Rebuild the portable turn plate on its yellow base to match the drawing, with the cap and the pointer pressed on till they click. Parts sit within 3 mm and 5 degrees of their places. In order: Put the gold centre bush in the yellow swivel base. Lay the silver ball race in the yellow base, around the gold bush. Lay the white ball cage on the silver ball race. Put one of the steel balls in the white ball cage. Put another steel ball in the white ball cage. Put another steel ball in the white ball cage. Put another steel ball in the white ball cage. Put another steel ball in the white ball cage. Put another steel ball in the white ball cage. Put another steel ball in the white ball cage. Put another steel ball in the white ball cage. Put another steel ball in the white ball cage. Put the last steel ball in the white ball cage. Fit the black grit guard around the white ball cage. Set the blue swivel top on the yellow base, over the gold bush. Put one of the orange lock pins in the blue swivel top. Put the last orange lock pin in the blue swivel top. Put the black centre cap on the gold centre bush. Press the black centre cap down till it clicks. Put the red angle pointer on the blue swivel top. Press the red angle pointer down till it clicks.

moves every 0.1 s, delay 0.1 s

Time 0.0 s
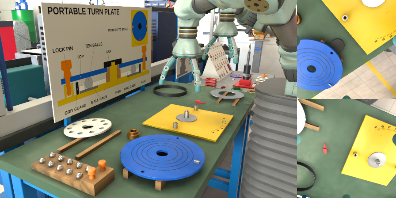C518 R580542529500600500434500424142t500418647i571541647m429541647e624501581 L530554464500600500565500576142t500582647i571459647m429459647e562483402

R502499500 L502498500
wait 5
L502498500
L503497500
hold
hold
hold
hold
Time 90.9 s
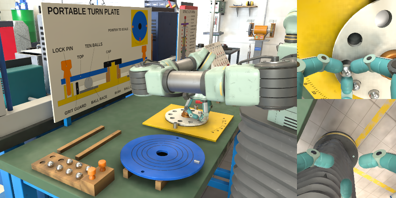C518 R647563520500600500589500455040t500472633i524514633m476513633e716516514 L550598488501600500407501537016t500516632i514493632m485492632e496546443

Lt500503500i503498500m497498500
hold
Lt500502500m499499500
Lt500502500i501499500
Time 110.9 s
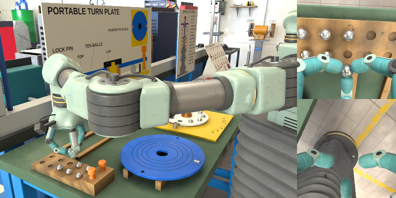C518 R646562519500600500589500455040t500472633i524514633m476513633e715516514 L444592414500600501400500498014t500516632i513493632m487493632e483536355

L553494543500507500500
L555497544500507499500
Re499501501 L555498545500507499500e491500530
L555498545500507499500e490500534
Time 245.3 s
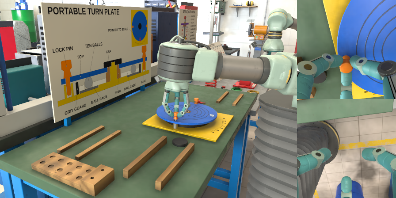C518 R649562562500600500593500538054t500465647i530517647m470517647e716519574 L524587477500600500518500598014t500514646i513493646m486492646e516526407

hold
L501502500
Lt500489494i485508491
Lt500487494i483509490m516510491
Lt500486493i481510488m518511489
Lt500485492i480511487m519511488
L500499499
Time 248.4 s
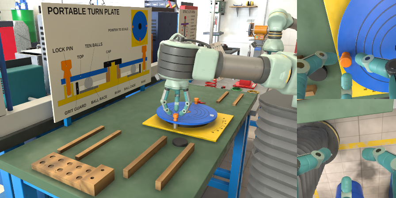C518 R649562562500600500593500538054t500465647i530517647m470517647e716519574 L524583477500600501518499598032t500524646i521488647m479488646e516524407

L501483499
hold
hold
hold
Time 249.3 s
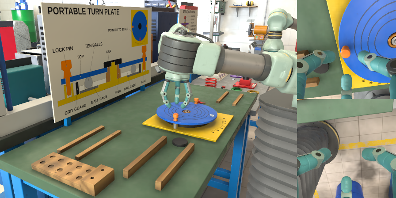C518 R649562562500600500593500538054t500465647i530517647m470517647e716519574 L524577477500600501518499598063t500540651i534481651m466480651e516521407

Lt500543495i537479496m463479496
Lt500525495m477487495
Lt500512497
Lt500503499
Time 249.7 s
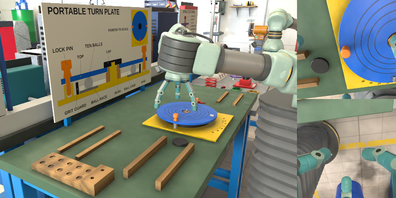C518 R649562562500600500593500538054t500465647i530517647m470517647e716519574 L524577477500600501518499598142t500581647i570460647m430460647e516521407

hold
L501499496t500489500i494503500m506503500
L501501489500499500500t500487500i490505500m510506500
L501503479500497500500i491505499m509505499
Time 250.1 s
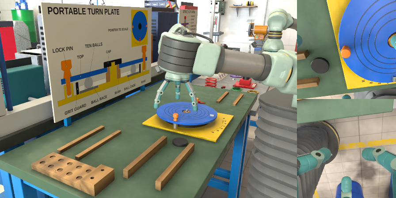C518 R649562562500600500593500538054t500465647i530517647m470517647e716519574 L524577476500600501518499598131t500573648i564463648m435463647e517521406

L502506466500494500500t500493499i492505499m509505499
L503510454500491500500t500495499i492505499m509505499
L504514443499489500500t500495500i490506500m510506500
L504520443499490500500t500494500i490506500m511506500
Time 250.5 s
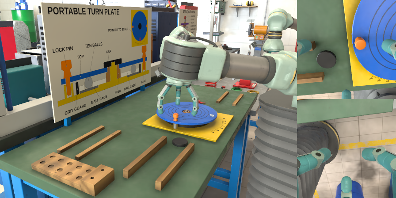C518 R649562562500600500593500538054t500465647i530517647m470517647e716519574 L525579466500600501512499599112t500565647i555468647m445469646e517523398

L503529452499492500500t500493500i489506500m511506500
L503533467500494500500t500492500i490506500m511506500
L502532482t500492500i490506498m511506497
L501524492t500492500i490506494m510506493
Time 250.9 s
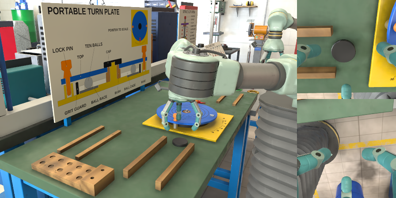C518 R649562562500600500593500538054t500465647i530517647m470517647e716519574 L525588452500600500503500600086t500557647i542476647m458476646e521529382

Lt500492500i494503497m505503497
L501505499t500492500i495503495m503502496
Lt500488494
Lt500497499i497502499m503502498
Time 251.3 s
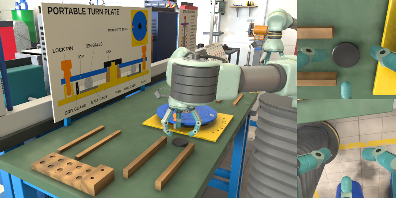C518 R648562562500600500593500538054t500465647i530517647m470517647e716519574 L525593451500600500502500600066t500546647i533481641m467481641e521531380

Lt500494500i492504496m508505496
Lt500497496i500500499m500500499
Lt500495498i498501499m503502499
L501500500t500501498i504498501m496498501
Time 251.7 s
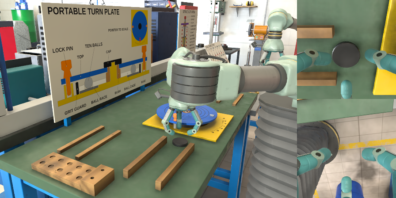C518 R648562562500600500593500538054t500465647i530517647m470517647e716519574 L525593451500600500502500600055t500538642i529483638m470483638e521531380

L501505499t500501498m497498501
L501512499t500500497
L501521498
L501526498t500499499
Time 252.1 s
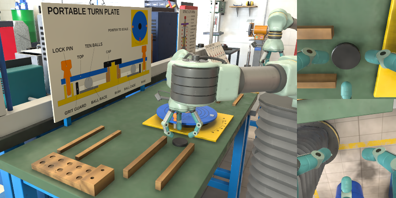C518 R648562562500600500593500538054t500465647i530517647m470517647e716519574 L526597451500600500502500600058t500538640i532482639m468481639e521533380

L501525498
L501519499
L501512500
hold
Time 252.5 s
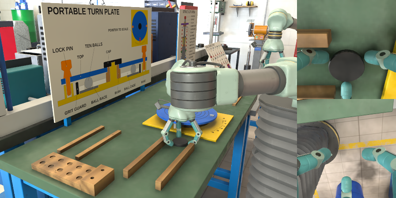C518 R648562562500600500593500538054t500465647i530517647m470517647e716519574 L526603450500600500502500600058t500537639i532482639m468481639e521535380

Lt500497497i496502494m504503494
Lt500496494
Lt500496495i496502495m504503495
Li501500500m500500501
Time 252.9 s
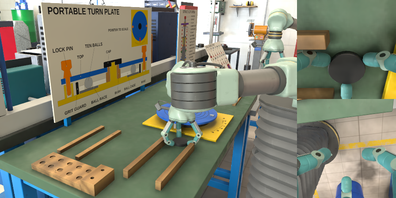C518 R648562562500600500593500538054t500465647i530517647m470517647e716519574 L526605451500600500502500600051t500534634i529483634m471483633e521536381

L501499498t500499504i497502500m504502500
Li495503499m506503499
hold
Lt500497499i494503496m506503496
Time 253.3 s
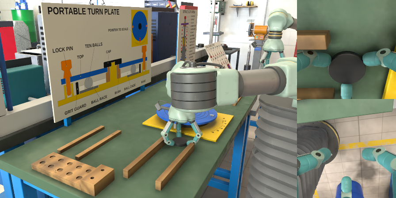C518 R649562562500600500593500538054t500465647i530517647m470517647e716519574 L526604451499600501502499600050t500534636i528484634m472484634e521536380

Li494502497
hold
hold
L501496499
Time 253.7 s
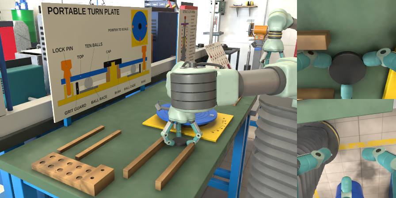C518 R649562562500600500593500538054t500465647i530517647m470517647e716519574 L526604451500600501502499600049t500534635i528484633m472484633e521536380

L501491499
L501482499
L501472500t500496499i495502498m505502498
L501460500m505502499
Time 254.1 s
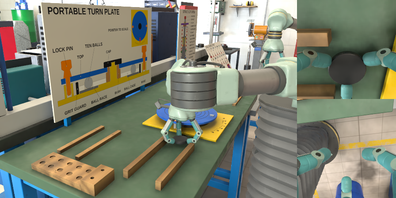C518 R648562562500600500593500538054t500465647i530517647m470517647e716519574 L526600450500600500502500600049t500534636i528484633m472484632e521534380

L502452504
L505455519e493479523
L510464536e488478542
L514478552
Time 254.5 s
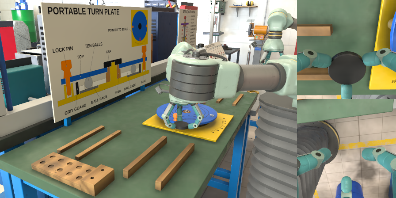C518 R648562562500600500593500538054t500465647i530517647m470517647e716519574 L526588453500600501502499600049t500534636i528484633m472484633e521530381

L516489561
L517495566
L518497566
L518498566
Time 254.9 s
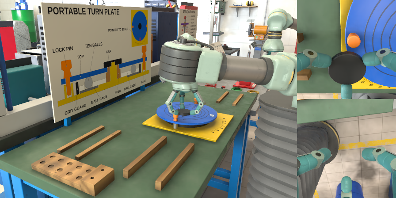C518 R648562562500600500593500538054t500465647i530517647m470517647e716519574 L532584475500600500502500600049t500534636i528484633m472484633e516525407

L518499565
L517503560
L514507552
L510512537
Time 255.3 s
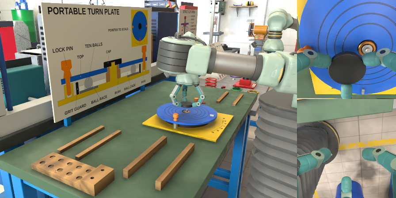C518 R649562562500600500593500538054t500465647i530517647m470517647e716519574 L537585495500600500502500600049t500534636i528484633m472484633e517525428

L506515521i496502499m505503498
L503512509
hold
hold
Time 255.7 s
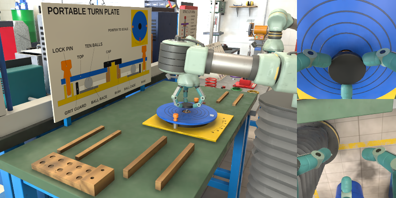C518 R649562562500600500593500538054t500465647i530517647m470517647e716519574 L539589501500600500502500600049t500534636i528484633m472484633e517527433

L500500499
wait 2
L500500498
L500502497
L501505497
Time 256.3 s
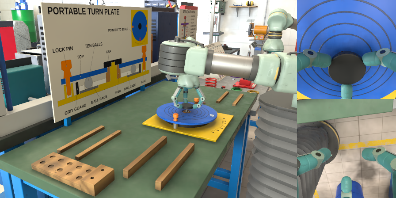C518 R649562562500600500593500538054t500465647i530517647m470517647e716519574 L539590501500600500502500600049t500534636i528484633m472484633e517528434

L501506497
L501506497
L500506498
L500506498
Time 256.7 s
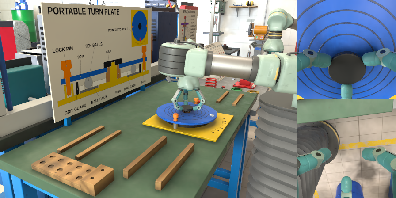C518 R649562562500600500593500538054t500465647i530517647m470517647e716519574 L539592500500600500502500600049t500534636i528484633m472484633e517529433

L500506499
L500505499
hold
hold
